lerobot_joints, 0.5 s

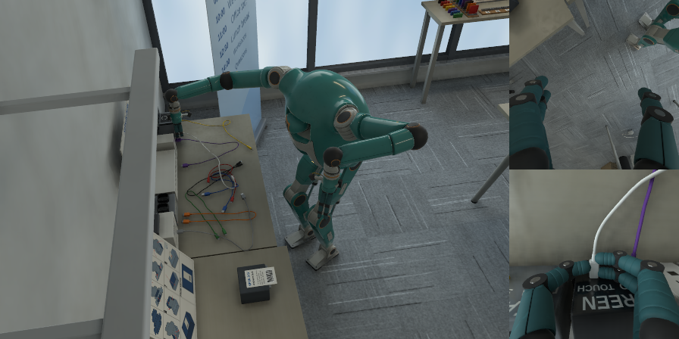R joints 45 69 -14 61 74 -88 -77, 493 -569 779, 4 9 -100, 37 92 10, 6, tips 0 -13 129, 12 9 130, -12 11 131. L joints 83 122 -60 126 -68 82 -122, 330 423 995, 1 1 -100, -86 -51 -1, 126, tips 0 75 145, 12 -74 147, -12 -74 147. Torso joints 430. Base. Camera 1191 1276 2312, -39 -62 -69, -82 57 -5
{"right_j1.pos": 44.6, "right_j2.pos": 69.1, "right_j3.pos": -13.6, "right_j4.pos": 61.3, "right_j5.pos": 74.0, "right_j6.pos": -88.3, "right_j7.pos": -77.3, "right_grip.pos": 5, "right_thumb_x.pos": 0.0, "right_thumb_y.pos": -12.7, "right_thumb_z.pos": 129.5, "right_index_x.pos": 11.5, "right_index_y.pos": 9.1, "right_index_z.pos": 129.9, "right_middle_x.pos": -11.5, "right_middle_y.pos": 11.4, "right_middle_z.pos": 131.3, "left_j1.pos": 83.3, "left_j2.pos": 121.9, "left_j3.pos": -60.0, "left_j4.pos": 126.0, "left_j5.pos": -68.3, "left_j6.pos": 82.2, "left_j7.pos": -121.6, "left_grip.pos": 100, "left_thumb_x.pos": 0.0, "left_thumb_y.pos": 75.1, "left_thumb_z.pos": 145.4, "left_index_x.pos": 11.5, "left_index_y.pos": -74.1, "left_index_z.pos": 146.5, "left_middle_x.pos": -11.5, "left_middle_y.pos": -74.1, "left_middle_z.pos": 146.5, "t1.pos": 430.1, "forward.pos": 0.0, "left.pos": 0.0, "turn_left.pos": 0.0}

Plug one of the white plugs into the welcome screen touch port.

{"right_j1.pos": 42.8, "right_j2.pos": 69.9, "right_j3.pos": -12.6, "right_j4.pos": 63.7, "right_j5.pos": 74.5, "right_j6.pos": -87.8, "right_j7.pos": -76.0, "right_grip.pos": 14, "right_thumb_x.pos": 0.0, "right_thumb_y.pos": -18.8, "right_thumb_z.pos": 130.6, "right_index_x.pos": 11.5, "right_index_y.pos": 17.5, "right_index_z.pos": 130.7, "right_middle_x.pos": -11.5, "right_middle_y.pos": 17.5, "right_middle_z.pos": 130.3, "left_j1.pos": 83.3, "left_j2.pos": 121.9, "left_j3.pos": -60.0, "left_j4.pos": 126.0, "left_j5.pos": -68.3, "left_j6.pos": 82.1, "left_j7.pos": -121.6, "left_grip.pos": 100, "left_thumb_x.pos": 0.0, "left_thumb_y.pos": 75.1, "left_thumb_z.pos": 145.4, "left_index_x.pos": 11.5, "left_index_y.pos": -74.1, "left_index_z.pos": 146.5, "left_middle_x.pos": -11.5, "left_middle_y.pos": -74.1, "left_middle_z.pos": 146.5, "t1.pos": 430.1, "forward.pos": 0.3, "left.pos": -0.2, "turn_left.pos": 0.0}
